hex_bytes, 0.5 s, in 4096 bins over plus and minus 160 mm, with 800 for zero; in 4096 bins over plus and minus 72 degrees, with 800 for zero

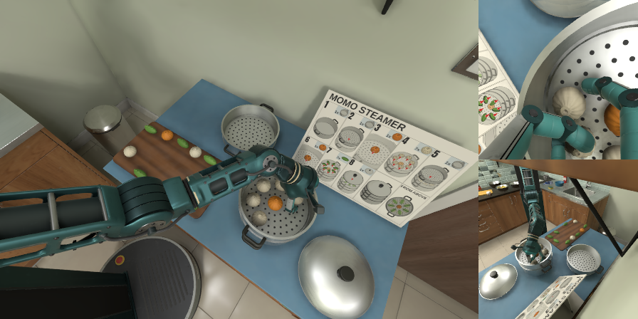R 197 632 228, 31 95 -3, -95 31 10, 57, tips 0 29 106, 35 20 152, -36 21 152. Base. Camera 739, 1 87 49, 100 -1 0

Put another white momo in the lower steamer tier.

7A17E74FC80480280F9C6800800800800800800800800800800800800
